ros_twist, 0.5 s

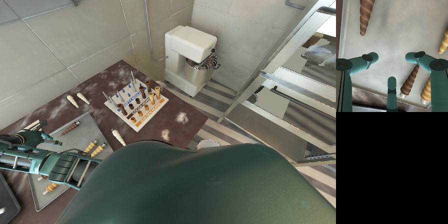R 512 442 871, 8 -2 -100, -99 -9 -7, 59, tips 0 -38 153, 32 19 153, -32 19 153. Base. Camera 89 -32 1472, 44 -24 -86, -48 -88 0

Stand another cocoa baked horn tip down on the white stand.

twist: {linear: {x: -0.189, y: 0.102, z: -0.026}, angular: {x: -0.20, y: 0.10, z: 0.42}}
gripper: {position: 0.059}
thumb: {thumb_x: 0.000, thumb_y: 0.000, thumb_z: 0.000}
index: {index_x: 0.000, index_y: 0.000, index_z: 0.000}
middle: {middle_x: 0.000, middle_y: 0.000, middle_z: 0.000}
cmd_vel: {linear: {x: 0.000, y: 0.000}, angular: {z: 0.000}}
